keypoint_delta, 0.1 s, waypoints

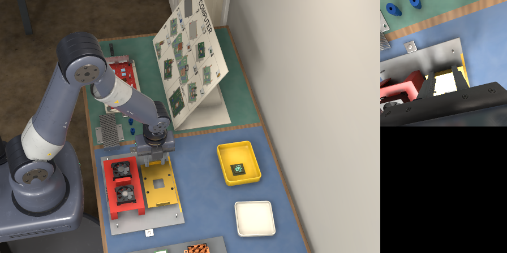R -26 1416 916, 0 100 0, 98 0 21, 39. Base. Camera 2269, 5 80 60, 100 -6 0

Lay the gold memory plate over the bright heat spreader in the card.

R497461546511500504490500498 B500500500
